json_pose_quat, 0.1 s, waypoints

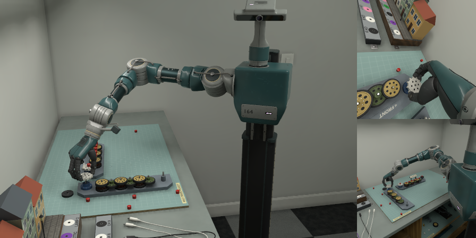R 463 -541 79, 0 0 -100, 94 -33 0, 42, tips 15 16 124, 24 72 126, 6 73 125, -10 41 59, -21 40 54. Base. Camera 1489 213 702, -89 -34 -32, -35 94 -1
{"arm": {"position": [0.463, -0.541, 0.079], "rotation": [0.001, -0.817, -0.577, 0.002], "gripper": 0.042, "thumb": [0.015, 0.016, 0.124], "index": [0.024, 0.072, 0.126], "middle": [0.006, 0.073, 0.125], "ring": [-0.010, 0.041, 0.059], "little": [-0.021, 0.040, 0.054]}, "base": [0.000, 0.000, 0.000]}

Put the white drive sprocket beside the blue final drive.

{"arm": {"position": [0.463, -0.541, 0.072], "gripper": 0.027, "thumb": [0.015, 0.022, 0.123], "index": [0.023, 0.069, 0.124], "middle": [0.007, 0.070, 0.125]}}
